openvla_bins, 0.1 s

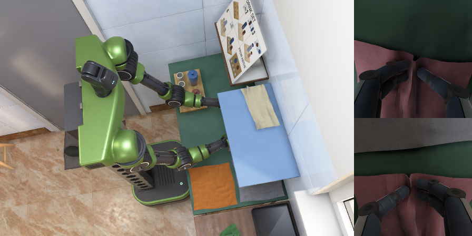R 431 176 1844, 13 39 91, -99 14 9, 11, tips 0 -15 144, 12 13 145, -12 13 145. L 427 -1 1920, 13 38 91, 99 -12 -9, 13, tips 0 16 144, 12 -15 145, -12 -14 145. Base. Camera 1825, -13 -38 -91

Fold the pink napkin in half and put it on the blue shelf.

128 128 128 128 128 128 63 128 127 128 128 129 128 128 129 128 128 128 128 128 128 128 72 128 129 128 128 127 128 128 127 128 128 128 128
